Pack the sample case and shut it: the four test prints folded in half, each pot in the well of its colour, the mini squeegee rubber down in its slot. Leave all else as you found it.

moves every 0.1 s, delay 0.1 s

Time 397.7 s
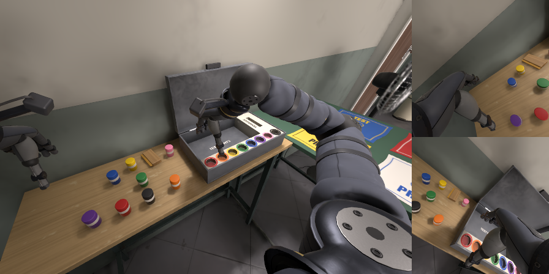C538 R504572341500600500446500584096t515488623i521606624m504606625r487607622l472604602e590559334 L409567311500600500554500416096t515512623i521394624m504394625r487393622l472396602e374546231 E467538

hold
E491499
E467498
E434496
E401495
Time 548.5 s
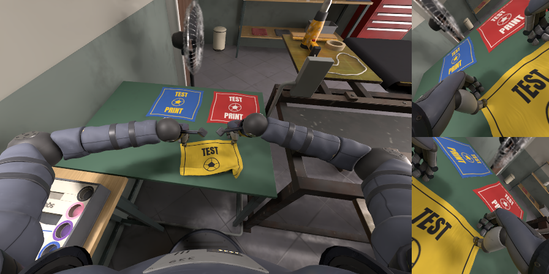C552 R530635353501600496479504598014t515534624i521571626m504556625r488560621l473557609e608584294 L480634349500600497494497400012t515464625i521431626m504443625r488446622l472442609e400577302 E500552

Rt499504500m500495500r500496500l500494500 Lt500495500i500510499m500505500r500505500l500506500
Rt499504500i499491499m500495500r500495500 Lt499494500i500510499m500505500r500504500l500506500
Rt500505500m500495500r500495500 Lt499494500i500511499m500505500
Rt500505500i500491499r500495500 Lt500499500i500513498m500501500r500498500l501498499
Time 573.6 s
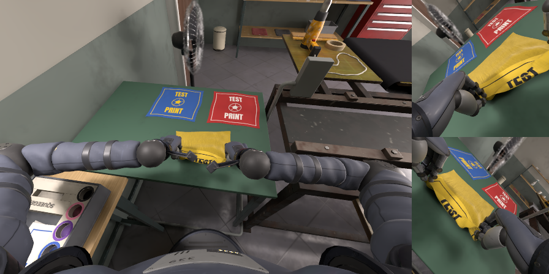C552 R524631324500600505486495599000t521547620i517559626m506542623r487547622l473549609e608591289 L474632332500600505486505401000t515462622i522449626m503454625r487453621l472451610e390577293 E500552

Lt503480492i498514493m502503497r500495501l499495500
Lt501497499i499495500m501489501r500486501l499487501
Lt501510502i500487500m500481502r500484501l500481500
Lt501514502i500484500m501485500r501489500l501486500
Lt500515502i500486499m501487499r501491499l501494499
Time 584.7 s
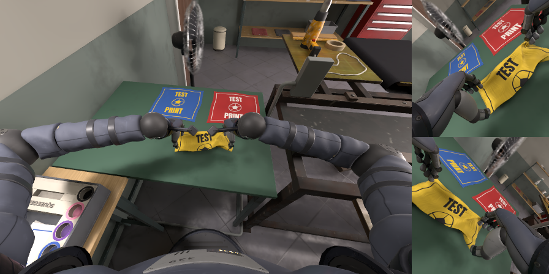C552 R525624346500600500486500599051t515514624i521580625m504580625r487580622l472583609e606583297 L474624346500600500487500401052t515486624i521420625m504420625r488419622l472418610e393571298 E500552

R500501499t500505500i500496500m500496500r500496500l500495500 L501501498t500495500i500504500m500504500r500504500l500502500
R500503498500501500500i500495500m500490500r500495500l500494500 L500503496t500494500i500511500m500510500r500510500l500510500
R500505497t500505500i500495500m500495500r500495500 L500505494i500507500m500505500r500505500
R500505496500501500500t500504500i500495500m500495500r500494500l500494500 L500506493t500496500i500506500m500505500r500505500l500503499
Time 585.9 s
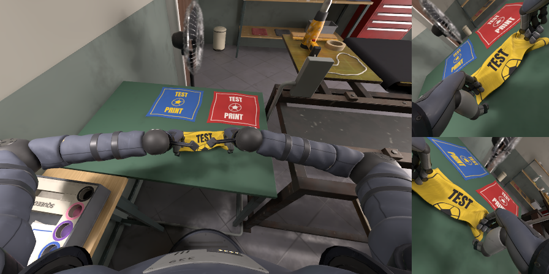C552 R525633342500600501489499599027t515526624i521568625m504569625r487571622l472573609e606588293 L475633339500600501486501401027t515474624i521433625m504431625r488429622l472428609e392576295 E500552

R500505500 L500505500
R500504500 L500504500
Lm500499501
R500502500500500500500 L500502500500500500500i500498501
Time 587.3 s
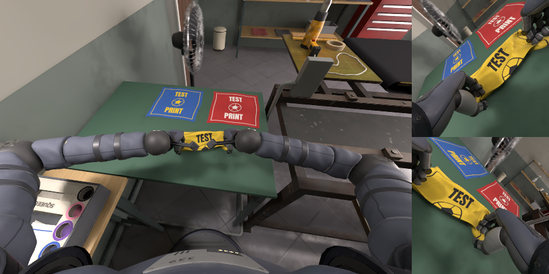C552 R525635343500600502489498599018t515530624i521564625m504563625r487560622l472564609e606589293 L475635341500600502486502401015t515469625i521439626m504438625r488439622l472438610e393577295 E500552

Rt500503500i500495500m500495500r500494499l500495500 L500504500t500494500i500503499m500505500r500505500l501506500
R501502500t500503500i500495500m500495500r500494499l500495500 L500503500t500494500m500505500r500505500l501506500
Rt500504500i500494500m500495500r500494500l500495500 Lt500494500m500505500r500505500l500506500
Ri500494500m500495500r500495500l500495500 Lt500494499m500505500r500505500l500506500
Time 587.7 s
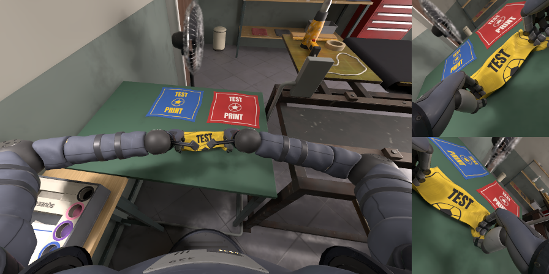C552 R525635343500600502489498599010t515533624i521559626m504558625r487552621l472558609e606589293 L475635342500600502486502401004t515463625i521444625m504443625r488445622l472445610e393577296 E500552

Rt500504500i500493499m500495500r500496500l500495500 Lt500492499m501500500r500505500
R500503499t500504500i500492499m500494500l500495500 Lm500499500r500505500
Rt500505500i500493499m500494499 Lt501491497i500504499m500503499r500501500l500497499
Rt500506500i500494499m500499499 Lt502478491i499511496m500507498
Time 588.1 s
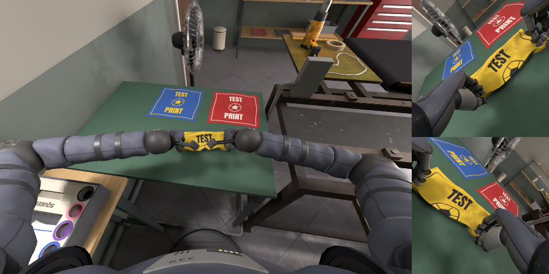C552 R525635343500600502489498599003t515535625i521553626m504554626r487547622l472551609e606589293 L475635342500600502486502401001t515459625i521441626m504445625r487450622l472451610e393577296 E500552

Rt500510497i500494498m500495498l501499500 Lt504467482i499519492m501511495l500497500
Rt502524491i499487495m501491496 Lt505463479i499520491m501511495
Rt504536482i498481491m501487494
Rt505539480i497479490m501487494 Lt503465480i496517493
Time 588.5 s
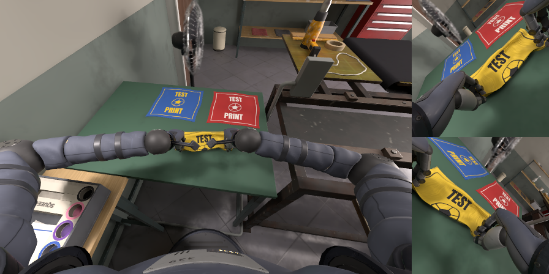C552 R525635343500600502489498599000t515536625i522550625m504552626r487547622l472549609e606589293 L475635342500600502486502401000t517457624i524445625m504445625r487450622l472448609e393577296 E500552

Li491514494l500501500
L500503500m501511495
Li495516492
hold
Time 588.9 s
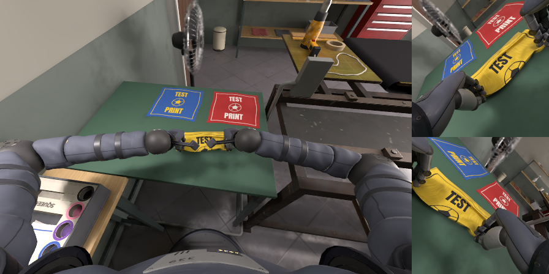C552 R525635343500600502489498599000t515538625i521550626m502548625r487547621l473549609e606589293 L475635342500600502486502401000t515456624i521444625m504446625r487450622l472448609e393577296 E500552

Li499518492
R501502500 L500501500
R501499500 L500499501500500500500i495517492
R501496501500499500500 L500495501i493515493
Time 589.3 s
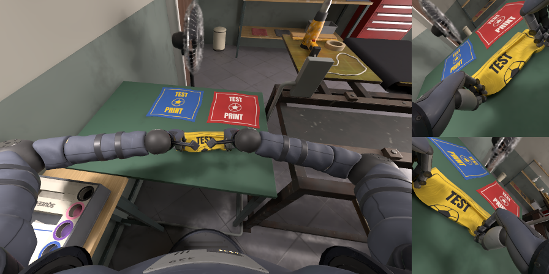C552 R525634343500600502489498599000t515538625i521550626m502548625r487547621l473549609e606589293 L475635342500600502486502401000t518456624i528446625m504447625r487450622l472449609e393577296 E500552

R501492501i497478489 L499491501i494516493e499493502
R500487501501498500500 L499487501501499500500i497518492e499491503
R500484501 L500485501
R500484501501498500500e502490504 L500485502501499500500
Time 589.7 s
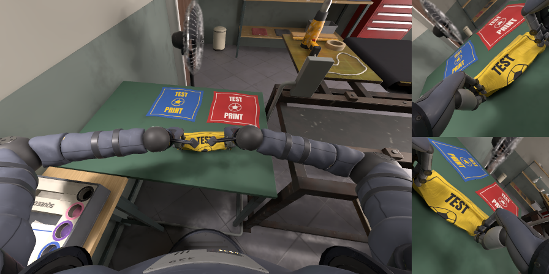C552 R525630343500600503487497599000t515540624i522551626m502547625r487547621l473549609e606586294 L475630342500600503487503401000t516455623i522444625m504448625r487450622l472449609e392574297 E500552

R499485501502498500500t505536481e502490504 L499485502501499500500
R499486501501498500500 L499486502501499500500
R500489501501498500500 L500489501
R500491501 L500492501501500500500
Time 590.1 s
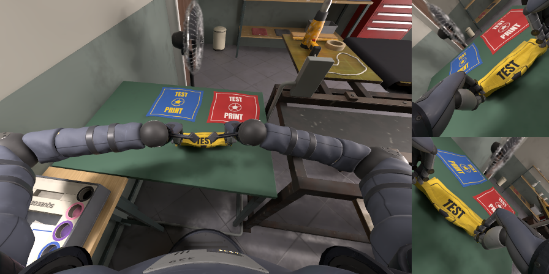C552 R525624344500600504484496599000t515540624i522551626m502547625r487547621l473549609e607583295 L474624343500600504488504401000t515454623i520443625m504448624r487450622l472449609e392572297 E500552

R500494501 L500494501
hold
R500499500 L500499500
hold
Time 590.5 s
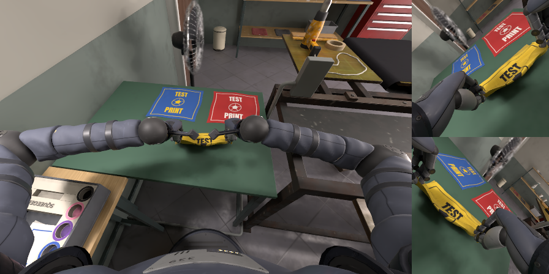C552 R525622344500600505484495599000t515540624i522551626m502547625r487547621l473549609e607582295 L474622343500600505488505401000t515454623i520443625m504448624r487450622l472449609e392571297 E500552

hold
R500496500501500500500 L500496500501500500500
R500492501 L500491501
R501486502502500500500 L501486503502500500500
R501482503503500500500 L501483504503500500500
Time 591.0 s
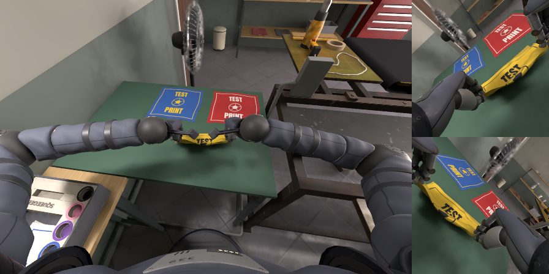C552 R525620344500600506484494598000t515540624i522551626m502547625r487547621l473549609e607582296 L474620343500600506489506401000t515454623i520443625m504448624r487450622l472449609e392571297 E500552

R502478504504500500500 L501478504504501501500
R502474504504501500500 L501474504504501501500
R502472502504501500500 L501472502504500500500e499487503
R501472499504500500500 L501472500504500500500e499485503
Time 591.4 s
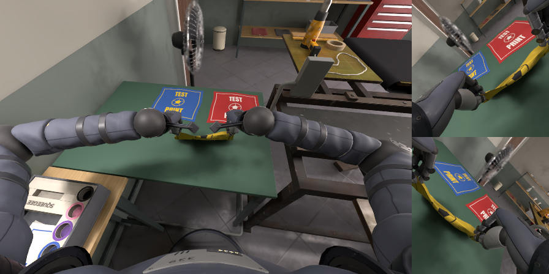C552 R526609346500599512484488598000t515540624i522551626m502547625r487547621l473549609e608578298 L475610346499599512488512401000t515454623i520443625m504448624r487450622l472449609e392566299 E500552

R502472498505500500500 L501471498505501500500
R502472496505501500500 L501472497506501500500
R502472494506501500500e501487504 L501472496506500500500
R501472493506500500500e500486504 L501472495505500500500
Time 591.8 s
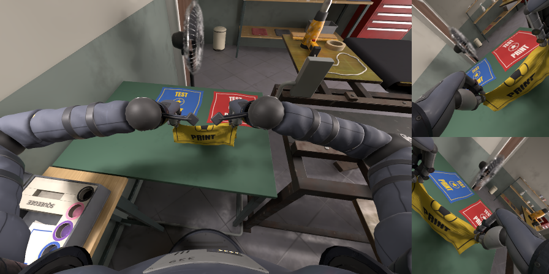C552 R526599346500598518485482597000t515540624i522551626m502547625r487547621l473549609e608574299 L475599345500598518487518403000t515454623i520443625m504448624r487450622l472449609e392562299 E500552

R501473493505500500500e499486504 L502472494505501500500
R501473494505501500500 L502473494505501500500
R501476494504501500500 L501477495505501500500
R501480495503500500500 L501481496504500500500
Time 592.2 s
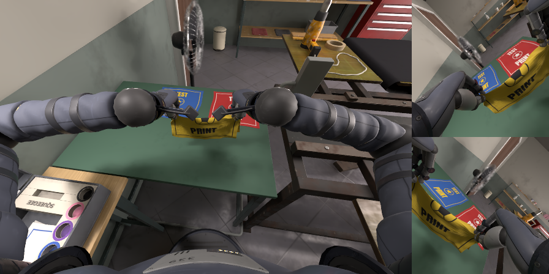C552 R527585343500596527486473595000t515540624i522551626m502547625r487547621l473549609e608568301 L476585343500596527486527405000t515454623i520443625m504448625r487450622l472449609e392556300 E500552

R501486497503500500500 L500485497
R501490498 L501489498502500500500
R500495499501500500500
hold
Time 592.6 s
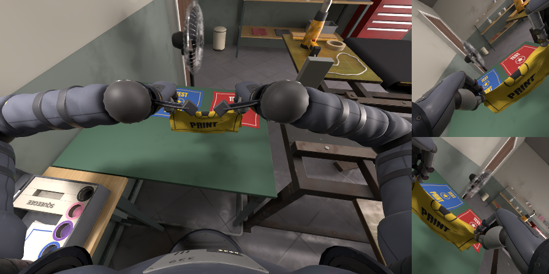C552 R527580342500595530486470594000t515540624i522551626m502547625r487547621l473549609e608566301 L476580342500595530486530406000t515454623i520443625m504448625r487450622l472449609e392554301 E500552

R500500500
L500500500
hold
hold
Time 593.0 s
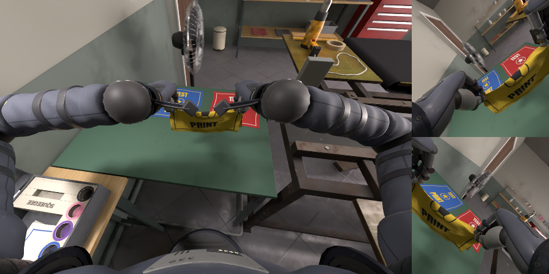C552 R527579342500595531486470594000t515540624i522551626m502547625r487547621l473549609e608566301 L476580342500595531486531406000t515454623i520443625m504448625r487450622l472449609e392554301 E500552

hold
hold
hold
hold
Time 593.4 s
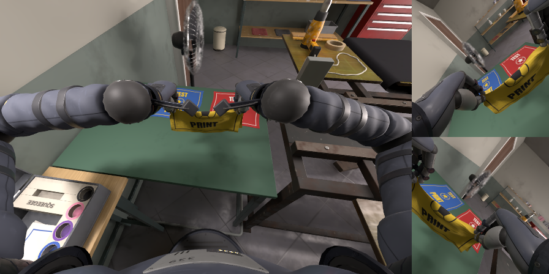C552 R527579342500595531486470594000t515540624i522551626m502547625r487547621l473549609e608566301 L476580342500595531486531406000t515454623i520443625m504448625r487450622l472449609e392554301 E500552

hold
B500500501
B500500506
B500500514
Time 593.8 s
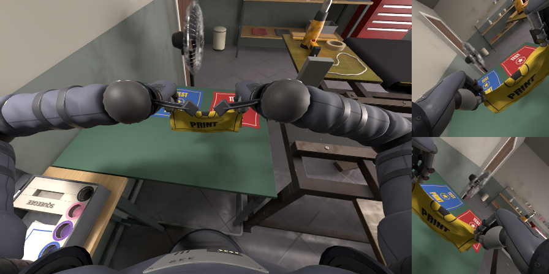C552 R527579342500595531486470594000t515540624i522551626m502547625r487547621l473549609e608566301 L476580342500595531486531406000t515454623i520443625m504448625r487450622l472449609e392554301 E500552

B500500524
L498500500 B500500532
R498499500 B500500540
Rm503491495 B500500547
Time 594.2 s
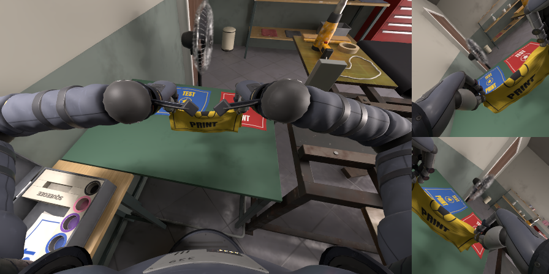C552 R527579342500595531486470594000t515540624i522551626m502547625r487547621l473549609e607566303 L476580342500595531486531406000t516454623i520443625m504448625r487450622l472449609e391554299 E500552

L499500499 B500500553
B500500559
R499500499 B500500565
B500500570
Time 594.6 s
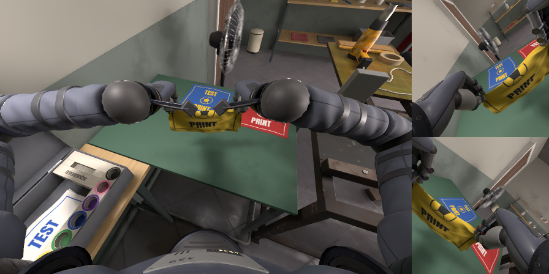C552 R527579342500595531486470594000t515540624i522551626m502547625r487547621l473549609e606566304 L476580342500595531486531406000t516454623i520443625m504448625r487450622l472449609e390554298 E500552

B500500575
B500500578
B500500581
B500500582
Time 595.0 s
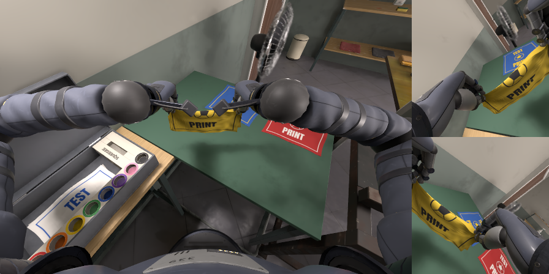C552 R527579342500595530486470594000t515540624i522551626m502547625r487547621l473549609e605566305 L476580342500595531486531406000t516454623i520442625m504448625r487450622l472449609e389554297 E500552

B500500583
B500500583
R500500500 B500500583
B500500581
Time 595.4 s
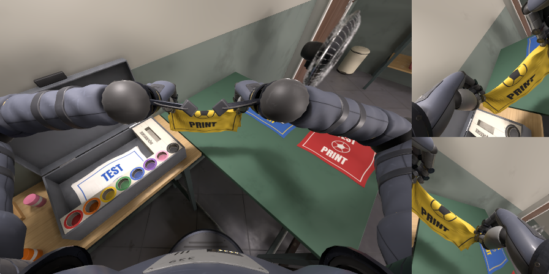C552 R527579342500595530486470594000t515540624i522551626m502547625r487547621l473549609e608566301 L476580342500595531486531406000t516454623i520442626m504448624r487450622l472449609e392554300 E500552

B500500578
B500500575
B500500570
B500500565
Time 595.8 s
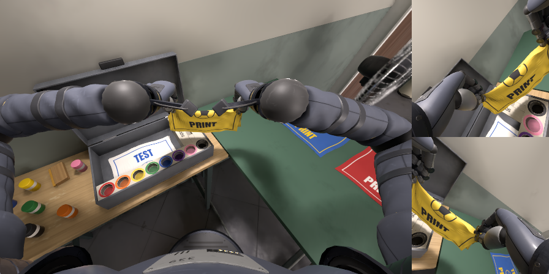C552 R527579342500595530486470594000t514540624i522550626m502547625r487547622l473549609e608566301 L476580342500595531486531406000t517454623i520442626m504448624r487450622l472449609e392554300 E500552

B500500559
B500500554
B500500546
Rt506537481i496477489m503490495 B500500539
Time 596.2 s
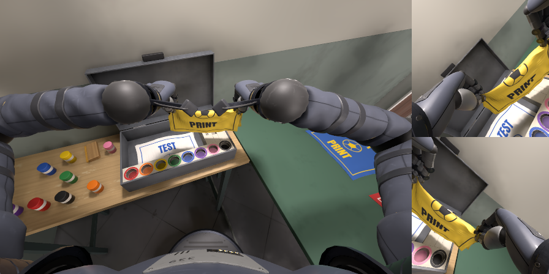C552 R527579342500595531486470594000t514540624i522550626m502547625r487547622l473549609e607566303 L476580342500595531486531406000t517454623i520442626m504448624r487450622l472449609e391554299 E500552

B500500531
L501499500 B500500523
R502500499t506537480m503489494 B500500514
L502500500 B500500506
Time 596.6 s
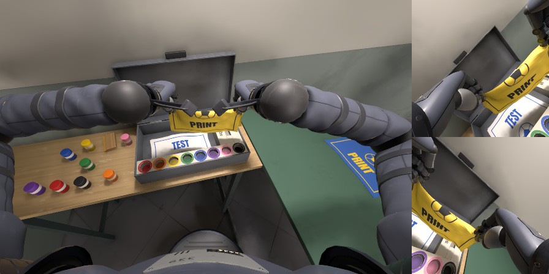C552 R527579342500595531486470594000t514541624i522550626m502548625r487547622l473549609e608566302 L476580342500595531486531406000t517454623i520442626m504448624r487450622l472449609e392554300 E500552

L502500500
Li500521491
hold
hold
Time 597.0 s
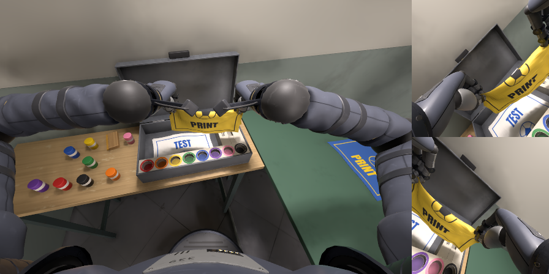C552 R527580342500595531486470594000t514541624i522550626m504549626r487547622l473549609e608566301 L476580342500595531486531406000t517454623i520442626m504448624r487450622l472449609e392554301 E500552

hold
hold
hold
hold
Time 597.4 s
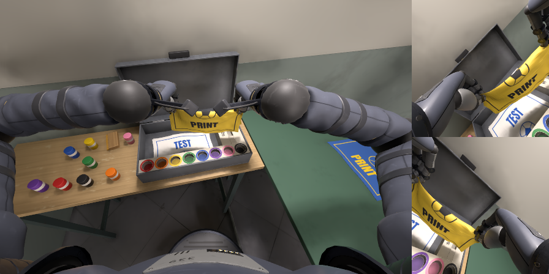C552 R527580342500595531486470594000t514541624i522550626m504549626r487547622l473549609e608566301 L476580342500595531486531406000t517454623i520442626m504448624r487450622l472449609e392554301 E500552

hold
hold
R497500502500499500500 L497500501
R493501504 L494501502500499500500
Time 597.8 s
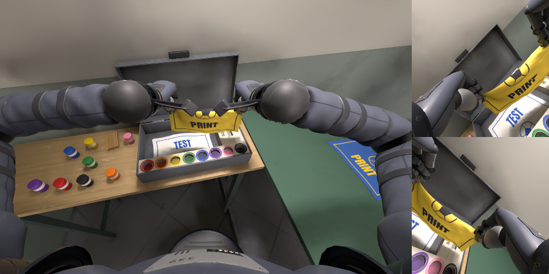C552 R527580342500595531486470594000t514541624i522550626m504549626r487547622l473549609e608566301 L476580342500595531486531406000t517454623i520442626m504448624r487450622l472449609e392554300 E500552

R489501507500498500500 L490501503500498500500
R486501509500497500500 L486502504500497500500
R482502512500496500500 L483502505500496500500
R479502513501495500500 L480502506500496500500
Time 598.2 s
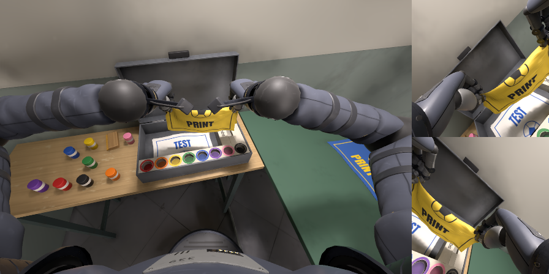C552 R522580345499595530482470594000t514541624i522550626m504549626r487547622l473549609e604567305 L471580343499595531489530405000t517454623i520442626m504448624r487450622l472449609e388555297 E500552

R478502514501495500500 L479502506500496500500
R478503514500495500500 L479502506500496500500
R478503514500495500500 L479502506500496500500
R478502515501495500500 L479503506500495500500
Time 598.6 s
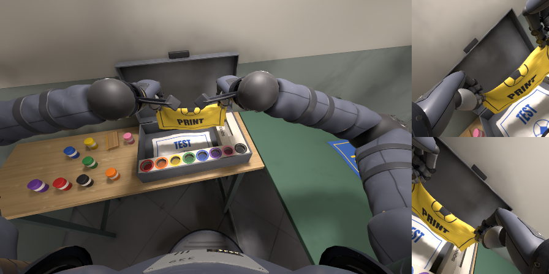C552 R512581351497595530475470592000t514541624i522550626m504549626r487547622l473549609e597568309 L462581346497595531495530405000t517454623i520442626m504449624r487450622l472449609e383556291 E500552

R479503515501495500500 L479503507500495500500
R479504515500495500500e487498507 L480504507501496501500e490498488
R479506515500495500500 L481506508501496501500
R481508515501495500500 L482508508500496500500
